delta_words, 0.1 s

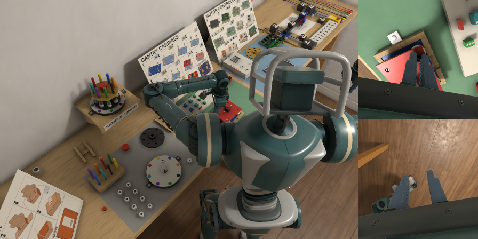R 809 971 956, -1 100 0, 96 1 -27, 30. L 178 1033 880, 0 100 1, -14 -1 99, 7. Base. Camera 1946, 0 78 62, 100 0 0

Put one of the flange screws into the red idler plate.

R right 0 L right 1 down 1 away 1 cw 28 tipleft 1 close 7 B500500500
